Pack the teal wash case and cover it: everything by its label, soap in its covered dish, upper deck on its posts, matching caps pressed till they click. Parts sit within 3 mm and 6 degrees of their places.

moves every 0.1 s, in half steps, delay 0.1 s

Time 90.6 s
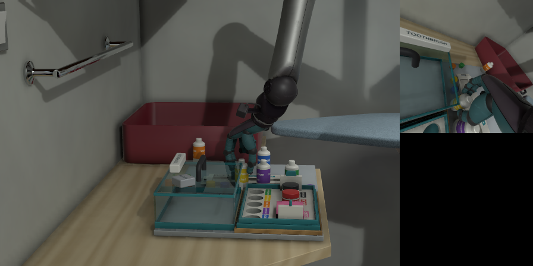C513 R526615658500600500433500574035t515520625i524571625m506570626r490540566l479539560e567478651

Rt500505500i500495500m500494500
Rt500501500i500495500m500499499
Ri500495500
Rt500508498i499498499m500495498r500500499
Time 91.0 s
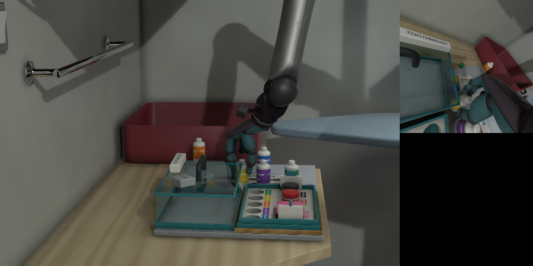C513 R526615658500600500433500574029t515522625i524566626m506566626r490540566l479539560e567479651

Rt501516497i499496499m500492498r500500497l501500498
Ri499496498
R502488502i499494499r500500497l501501497
R502470502i499494498m500492497r500500497l501500497
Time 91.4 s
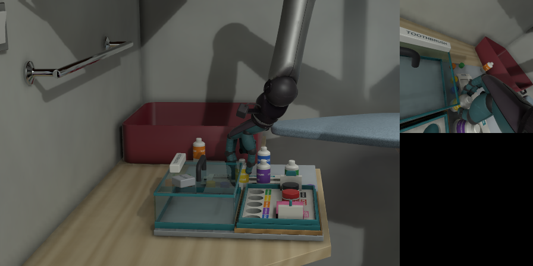C513 R526615658500600500433500574027t515523625i524565626m506565626r490540564l479539558e567479651

R502440502r500500497
R502404500r500500497l500500498e537416480
R504378494500504500500t501514496r500500497l500500498e550394466
R505366482500510500500t501516496i499493498m499491497l500500498e558386449
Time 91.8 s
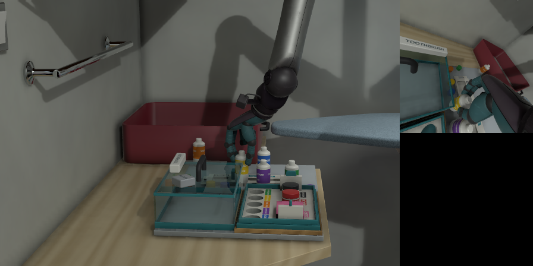C513 R526607658500600500433500574027t515523625i524565625m507565626r490540561l479539555e570471650

R510378463500518500500t501518495m499490496r500501497l500501498
R515402441500528500500t501519495i499492498l500501498
R518442421500538500500
R522482409500546498500r499501499l500501499
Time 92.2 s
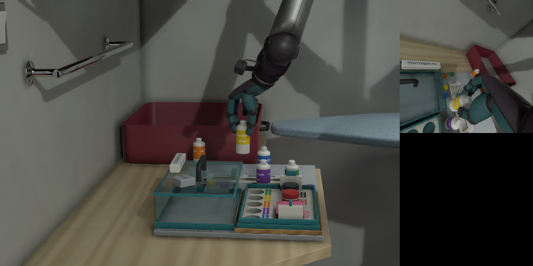C513 R527588654499600501440499580026t515524624i524565625m506565626r491540558l479540552e578454641

R524524405500548498500
R526558405500548498500
R524586413500544500500r500502499l500501499
R521604427500536500500
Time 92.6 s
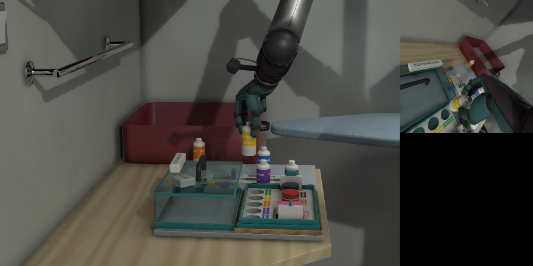C513 R530589639500600501462499592026t515524624i524565625m506565626r490541557l478541552e574456631

R516602449500526500500
R511586471
R505558488
hold
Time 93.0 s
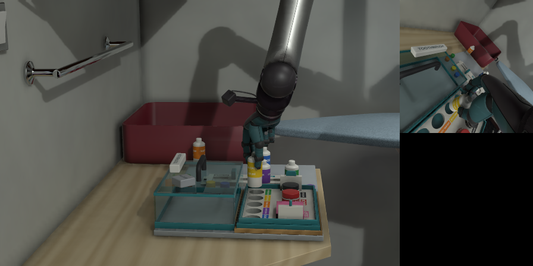C513 R532605629500600501478499598026t515524624i524565625m506565626r490543556l478542551e564471625

hold
hold
hold
hold
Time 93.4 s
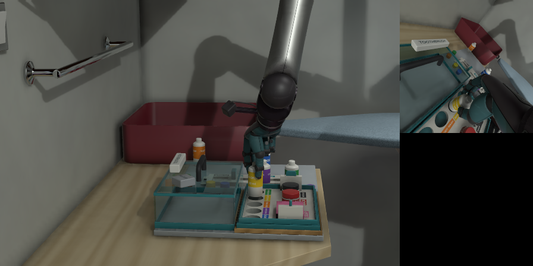C513 R532609628500600501479499598026t515524624i524565625m506565626r490543556l478542551e562475624

R504500502502502500500
R504504502502502498500
R504512502
R502522500
R502526500502500500500
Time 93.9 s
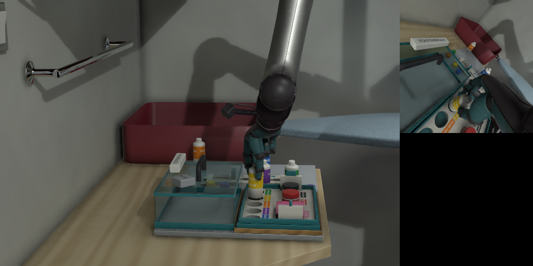C513 R532609629501600502480499598026t515524624i524565625m506565626r490543556l478542551e562476624

R502526500
hold
R502508502
Rt500518496m500489496
